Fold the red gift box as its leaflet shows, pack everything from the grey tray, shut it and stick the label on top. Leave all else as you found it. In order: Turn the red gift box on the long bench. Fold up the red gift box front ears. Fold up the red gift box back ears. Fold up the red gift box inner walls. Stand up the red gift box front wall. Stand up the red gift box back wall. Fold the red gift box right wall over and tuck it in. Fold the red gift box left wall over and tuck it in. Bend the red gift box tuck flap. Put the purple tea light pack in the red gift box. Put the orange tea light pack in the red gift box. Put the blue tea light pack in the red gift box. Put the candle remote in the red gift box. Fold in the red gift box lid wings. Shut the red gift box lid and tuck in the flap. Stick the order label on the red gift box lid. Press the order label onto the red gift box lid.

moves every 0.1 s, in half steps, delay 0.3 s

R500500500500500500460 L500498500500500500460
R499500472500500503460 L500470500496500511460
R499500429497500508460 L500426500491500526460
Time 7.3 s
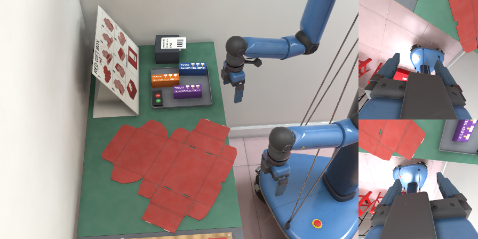C550 R545840567500600500466500594094e616804597 L572842466500600500466500594094e644803493

R500498404495500510460 L497404497488500532500
R500498398496500511460 L490406495488500529500
R498498395496500511460 L468430485491500526460
R495498395495500510460 L437460471491500526460
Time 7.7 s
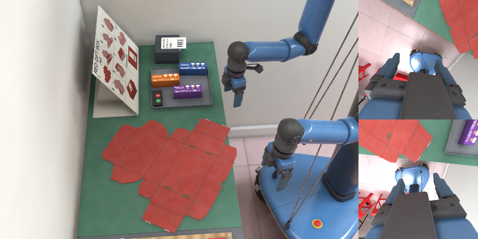C550 R545840554495600499466500594063e613804595 L571828466484599494466500594081e648804495

R495498395497500505466 L415482461493500519460
R496500396 L405492456497500508462
R496500396 L401494454
R496498396 L401496454
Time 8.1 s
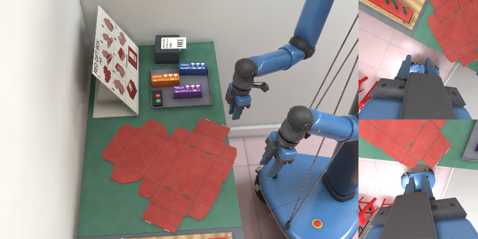C550 R545840534489599497466499594012e609803589 L562818462468594488466500594031e646804494

R498496411 L416496460500500500500
R500496433 L437496471
R500498460 L464496484
R502498485 L488496495
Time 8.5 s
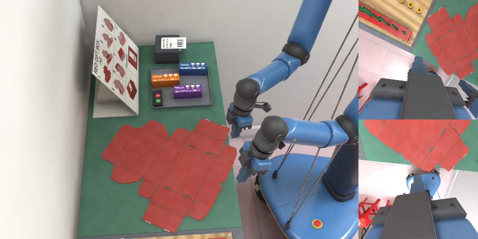C550 R544840509489599497466499594000e600797572 L538817451466593488466500594000e625797485

L499498501
hold
hold
hold
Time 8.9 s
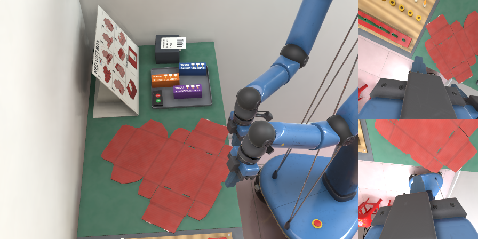C550 R544840504489599497466499594000e599795568 L534817448466593488466500594000e621795483

L500502500
R500510500e501512501 L500510500e500512500
R500528500e501530501 L500526500e499528499
R501542501e501542501 L500540500e500540500
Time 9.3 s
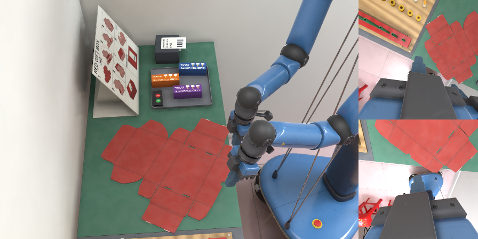C550 R544840504489599496466500594000e599795569 L534817449466593488466500594000e621795483

R500546500e501544501 L500548500e501544501
R500546500e501544501 L500548500e501544501
R500538500e500542500 L500538500e499542499
R500522500e500532500 L500520500e496530498
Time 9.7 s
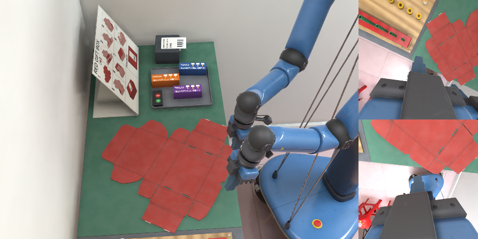C550 R544847504489599496466500594000e599801569 L534824449466593488466500594000e621800483

hold
hold
hold
L503502500
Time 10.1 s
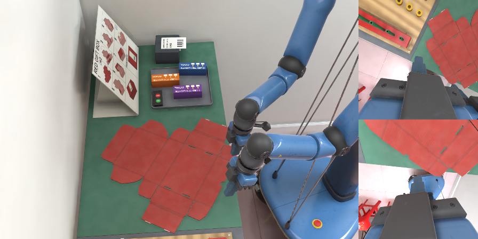C550 R544854504489599496466500594000e599810569 L533831448466593488466500594000e621809483

hold
B501501499
B505502495
B511505489
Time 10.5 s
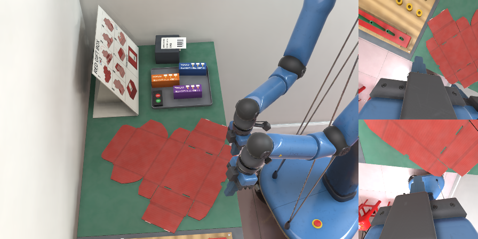C550 R544853504489599496466500594000e599810569 L534831449466593488466500594000e621809483

B516508483
B521511478
B526512473
B530513470
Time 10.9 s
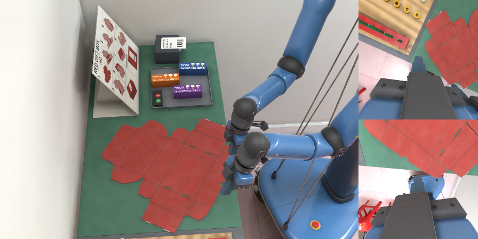C550 R540853505488599497469500595000e596810567 L528830450465593489469500595000e616809481

B531514468
B532515466
B533516465
B533515466
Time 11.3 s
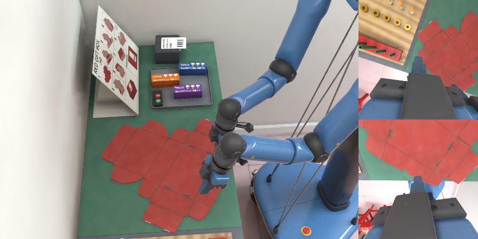C550 R527853505488599498476499597000e589810564 L511831451465593492476500597000e604809477

R500500500 L500500500 B530514468
B527512472
B523511476
B518509481
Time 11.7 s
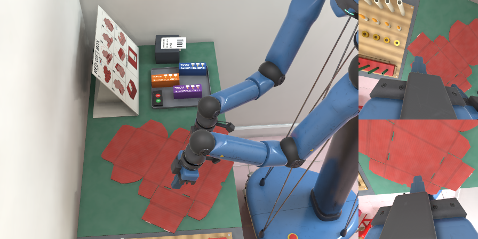C550 R511854509488599499487499599000e579810561 L489831457464593495486500599000e584809473

B512506486
B507503492
hold
hold
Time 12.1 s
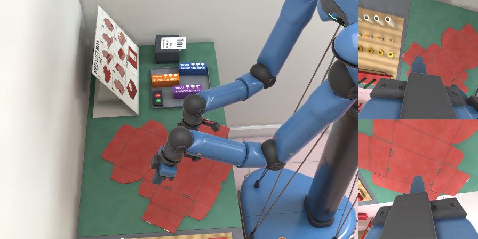C550 R500854512488599500494500600000e571810559 L475831461464593498493500600000e570809471

hold
hold
hold
hold
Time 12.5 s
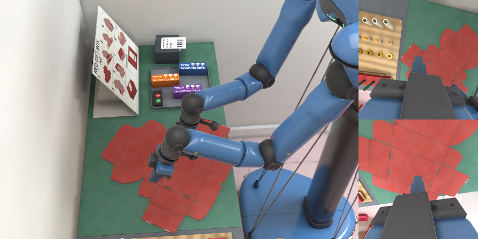C550 R500854512488599500494500600000e570810559 L474831462464593498494500600000e567809471

R477540486500500506500 L484542503499512499500
R454578472499500508500 L470584505500526497500
R444594467499500511500 L463600506500530497500
R447592470498498513500 L461600505500530497500
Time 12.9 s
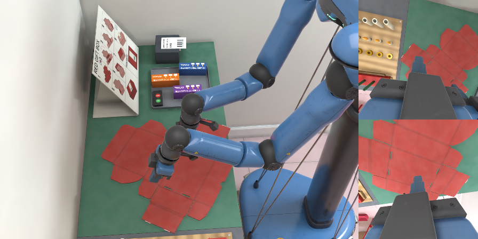C550 R499855512487599500494500600000e570810559 L473832462464593498495500600000e567809471

R466578480498498510500 L461600505500530497500
R485558492498500507500 L464598505499530499500
R497538497 L468592507499528499500
R500522500500500503500 L473586505499526499500
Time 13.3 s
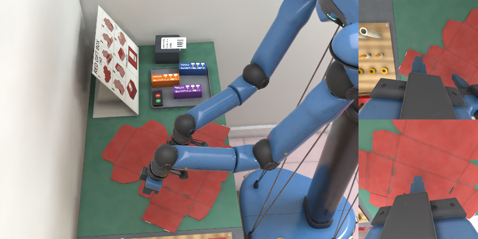C550 R487876505480598499494500600000e562804552 L464857464468595507520500598000e562806469

R500512500 L481574503500522500500
R500506500 L493560501500518500500
L499542499500512500500
L501528499500504500500
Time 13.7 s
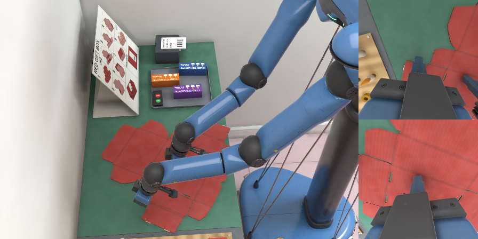C550 R487882505478597499494500600000e561803551 L458874465471595512537500593000e554800468

R500504500 L512516492500496500500
R497504500 L525506486500492500500
R494504500 L537504478500486500500
R492504499 L543504476500478500500
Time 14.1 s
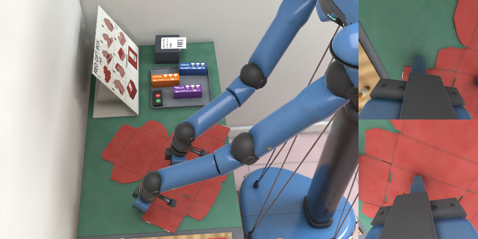C550 R486882505477597499494500600000e561803551 L458883465472595514543500590000e547794466

R486504499 L553504472499468499500
R482504500 L567504470500460497500
R482504500 L572504473501458499500
R482504500 L572506479500460500500
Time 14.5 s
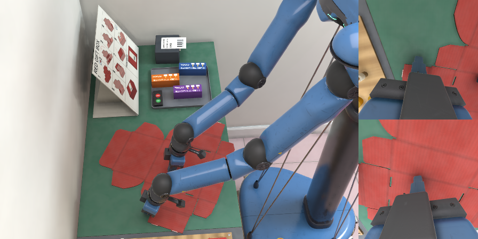C550 R485882504478597499494500600000e559801550 L467883459470595508527500596000e561805467

R487504501 L556504485499468499500
R489504499 L540504491500478497500
L523504496501488499500
hold
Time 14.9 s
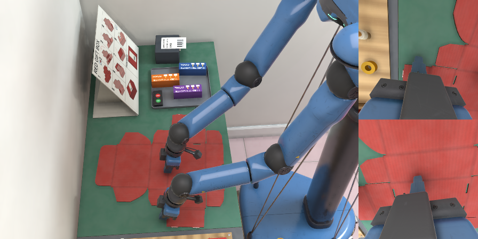C550 R481882504478598499494500600000e556798549 L480883455468595501502500600000e574812468

hold
hold
R509476522500500497500 L513476494501498492500
R519450545499500493500 L526450490501498486500
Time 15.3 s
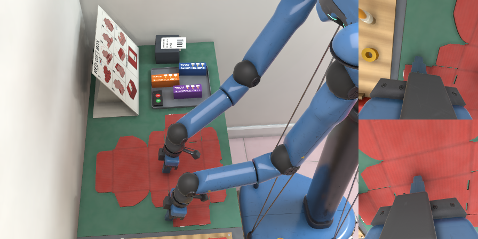C550 R480882504478597499494500600000e555797548 L484883454468595499494499600000e580814469

R537458566501498492500 L549456504500500484500
R559484584501498492500 L577482523500500484500
R570500591501500492500 L592498531501498486500
R571502592502500490500 L594502531501498486500
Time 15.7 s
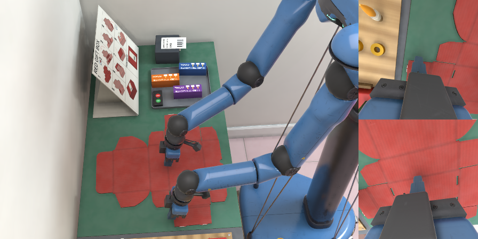C550 R483876511481598499494500600000e559802553 L488876453474597499493499600000e581814469

R568504592502500490500 L594506531501500483500
R567504590502500490500 L593506533501500483500
R567504590502498490500 L590508530502498485500
R568504592501498492500 L583512528502498485500
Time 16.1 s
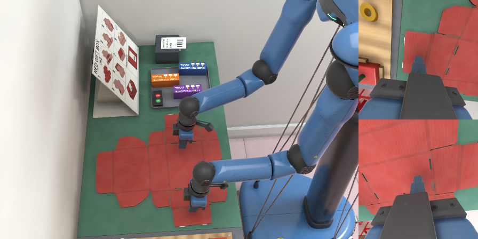C550 R500876533488599499493500600000e578814570 L510876461487599499493500600000e597818473

R568506592499500490500 L560522522501500486500
R564508585502500490500 L531530510499500490500
R543520558503500492500 L511530504500500494500
R521532530502500493500 L501526501
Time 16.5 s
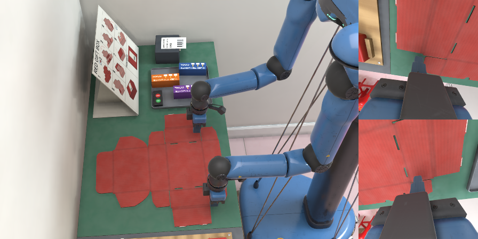C550 R513877551494600499492500600000e589818577 L526878466497600500492500600000e607819474

R506532510 L499516499
R501526501
R500514500 L499506499
hold
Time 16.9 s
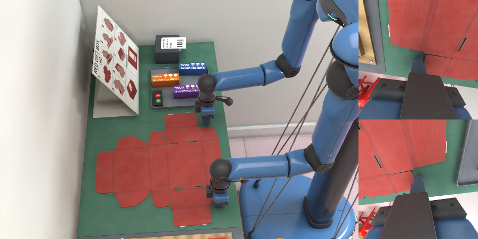C550 R521882562500600500492500600000e598819581 L529884467500600500492500600000e608819475

hold
R498504491 L497504503
R498502486 L495502507
R498502483 L494502511
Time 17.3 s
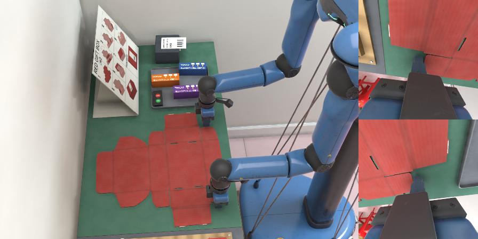C550 R521884562500600500492500600000e598819581 L529884467500600500492500600000e608819475

R498498489 L495500510
R498490491 L497490505
R498480491 L498480507
R501470489 L499470511
